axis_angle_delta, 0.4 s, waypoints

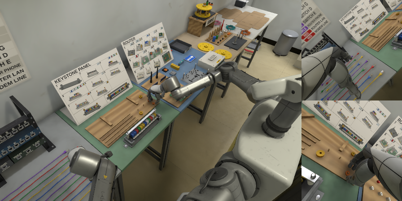R 679 -212 40, 0 -1 -100, 100 0 0, 27, tips 15 29 134, 26 72 135, 7 72 135, -11 44 71. L 563 397 191, -1 0 -100, -98 21 0, 104, tips 9 10 133, 25 -112 135, 6 -113 135, -11 -113 131. Base. Camera 122 562 995, 43 -57 -71, -77 -64 5

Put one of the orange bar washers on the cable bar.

right position: 0.0 0.1 -0.9; rotation: -0.10 -0.83 -0.55 0.1; gripper: 2.0; thumb: 0.1 0.4 0.0; index: 0.0 -0.5 0.0; middle: 0.0 -0.4 0.0; ring: 0.0 0.0 0.0
left position: 0.0 0.0 0.0; thumb: 0.0 0.0 0.0; index: 0.0 0.0 0.0; middle: 0.0 0.0 0.0
base: 0.0 0.0 0.0
